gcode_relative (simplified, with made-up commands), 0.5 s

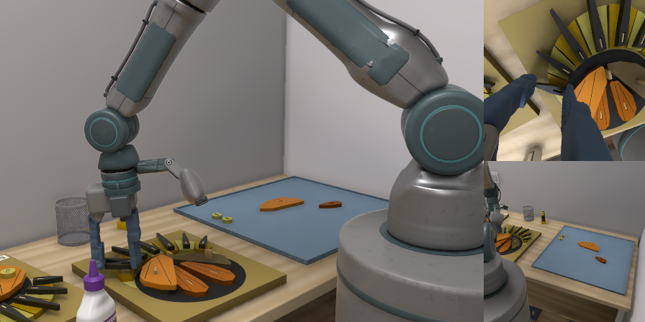R 378 397 56, -4 -8 -100, -39 -92 8, 48. Base. Camera -544 663 472, 86 -46 -24, -47 -88 0

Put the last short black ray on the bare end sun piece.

G91 G1 X0.6 Y0.2 Z-3.0 A0.0 B0.0 C0.0 S40.6
